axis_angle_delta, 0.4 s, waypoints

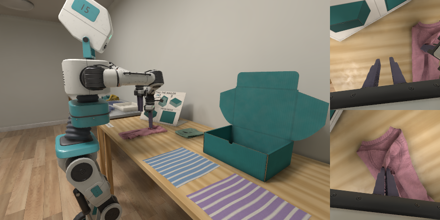R 463 43 35, 0 0 -100, -61 -79 0, 3. L 458 214 132, 0 0 -100, 3 -100 0, 28. Base. Camera -98 -1043 405, 52 83 -20, 84 -54 0

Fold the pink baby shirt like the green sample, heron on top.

right position: -0.1 -0.5 0.7; rotation: 0.03 0.01 1.00 14.9; gripper: 0.0
left position: -0.1 0.0 0.0; rotation: 0.09 -0.11 -0.99 0.7
base: 0.0 0.0 0.0
